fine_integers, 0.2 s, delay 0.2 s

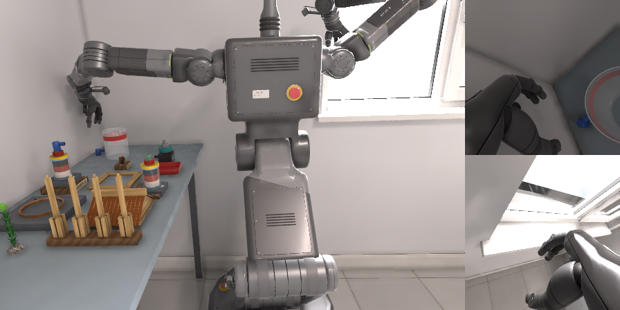R 289 -307 411, 0 0 -100, 67 -74 0, 60, tips 14 9 124, 24 84 125, 7 84 125, -10 40 66, -21 39 59. L 358 751 155, 1 20 -98, -100 4 0, 68, tips 15 -5 124, 24 -88 126, 6 -88 125, -10 -40 67, -22 -39 60. Base. Camera -1006 158 419, 95 -2 -31, -4 -100 -3
28851,-30705,41113,29299,11239,-16,5991,1444,926,12425,2380,8443,12494,660,8392,12538,-1014,4042,6600,-2149,3934,5947,35760,75075,15523,-20750,21572,2084,6781,1513,-532,12429,2374,-8793,12551,599,-8832,12529,-1005,-3989,6663,-2164,-3946,5967,0,0,0

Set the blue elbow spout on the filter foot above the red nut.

28865,-30695,41110,29304,11240,-21,6013,1451,937,12427,2378,8461,12495,657,8410,12541,-1046,4046,6554,-2119,3895,5932,35801,75110,13855,-20751,21576,2087,5809,1513,-1032,12429,2374,-8393,12551,599,-8291,12529,-1011,-3992,6643,-2120,-3886,6050,-1,-2,0
